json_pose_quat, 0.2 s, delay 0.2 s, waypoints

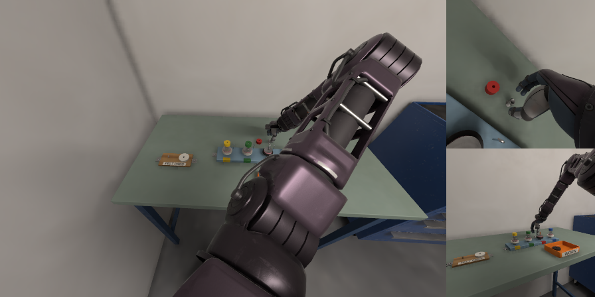R 145 -655 892, 1 0 -100, 48 -88 0, 34, tips 13 16 105, 20 62 105, 5 63 105, -8 34 54, -18 33 48. Base. Head -61 46. Camera 88 -75 1370, 34 -61 -72, -88 -48 0
{"arm": {"position": [0.145, -0.655, 0.892], "rotation": [0.001, 0.969, 0.248, 0.003], "gripper": 0.034, "thumb": [0.013, 0.016, 0.105], "index": [0.020, 0.062, 0.105], "middle": [0.005, 0.063, 0.105], "ring": [-0.008, 0.034, 0.054], "little": [-0.018, 0.033, 0.048]}, "base": [0.000, 0.000, 0.000], "head": [-1.067, 0.803]}

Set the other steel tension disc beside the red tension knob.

{"arm": {"position": [0.135, -0.615, 0.952], "gripper": 0.036, "thumb": [0.013, 0.016, 0.104], "index": [0.020, 0.063, 0.105], "middle": [0.005, 0.064, 0.105], "ring": [-0.008, 0.034, 0.056], "little": [-0.018, 0.033, 0.050]}}
